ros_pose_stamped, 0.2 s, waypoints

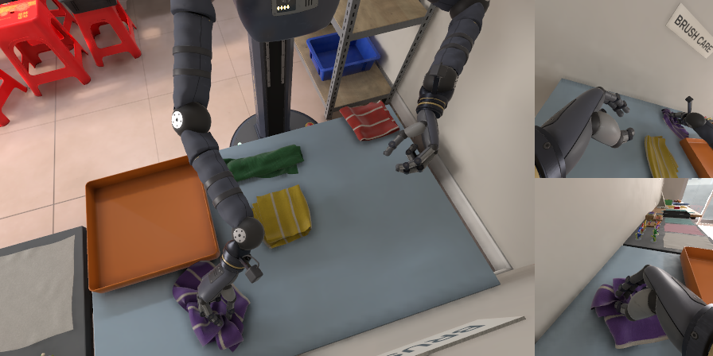R 756 -379 47, 61 -5 -79, 6 -99 11, 8, tips 15 33 125, 24 55 126, 6 57 125, -10 40 66, -22 39 59. L 550 115 201, 17 -89 -43, -98 -18 0, 30, tips 15 -24 124, 24 -69 125, 6 -70 125, -10 -40 66, -22 -39 59. Base. Camera 829 -262 847, -44 10 -89, 28 96 -3
right_pose: {position: {x: 0.7561, y: -0.3787, z: 0.0472}, orientation: {x: 0.944, y: 0.046, z: 0.323, w: 0.040}}
right_gripper: {position: 0.0081}
right_thumb: {thumb_x: 0.0154, thumb_y: 0.0333, thumb_z: 0.1245}
right_index: {index_x: 0.0242, index_y: 0.0554, index_z: 0.1259}
right_middle: {middle_x: 0.0064, middle_y: 0.0575, middle_z: 0.1254}
right_ring: {ring_x: -0.0099, ring_y: 0.0400, ring_z: 0.0658}
right_little: {little_x: -0.0217, little_y: 0.0386, little_z: 0.0594}
left_pose: {position: {x: 0.5500, y: 0.1151, z: 0.2015}, orientation: {x: 0.648, y: -0.541, z: 0.413, w: 0.341}}
left_gripper: {position: 0.0300}
left_thumb: {thumb_x: 0.0150, thumb_y: -0.0244, thumb_z: 0.1243}
left_index: {index_x: 0.0236, index_y: -0.0692, index_z: 0.1253}
left_middle: {middle_x: 0.0061, middle_y: -0.0695, middle_z: 0.1253}
left_ring: {ring_x: -0.0098, ring_y: -0.0405, ring_z: 0.0658}
left_little: {little_x: -0.0217, little_y: -0.0391, little_z: 0.0592}
base: {forward: 0.0000, left: 0.0000, turn_left: 0.000}

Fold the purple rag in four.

right_pose: {position: {x: 0.7560, y: -0.3785, z: 0.0474}, orientation: {x: 0.944, y: 0.046, z: 0.323, w: 0.040}}
right_gripper: {position: 0.0000}
right_thumb: {thumb_x: 0.0154, thumb_y: 0.0383, thumb_z: 0.1245}
right_index: {index_x: 0.0232, index_y: 0.0494, index_z: 0.1259}
right_middle: {middle_x: 0.0064, middle_y: 0.0525, middle_z: 0.1254}
right_ring: {ring_x: -0.0098, ring_y: 0.0399, ring_z: 0.0661}
right_little: {little_x: -0.0215, little_y: 0.0386, little_z: 0.0594}
left_pose: {position: {x: 0.5497, y: 0.1150, z: 0.2017}, orientation: {x: 0.648, y: -0.541, z: 0.413, w: 0.341}}
left_gripper: {position: 0.0302}
left_thumb: {thumb_x: 0.0151, thumb_y: -0.0242, thumb_z: 0.1243}
left_index: {index_x: 0.0236, index_y: -0.0693, index_z: 0.1253}
left_middle: {middle_x: 0.0060, middle_y: -0.0696, middle_z: 0.1252}
left_ring: {ring_x: -0.0098, ring_y: -0.0405, ring_z: 0.0654}
left_little: {little_x: -0.0215, little_y: -0.0391, little_z: 0.0593}
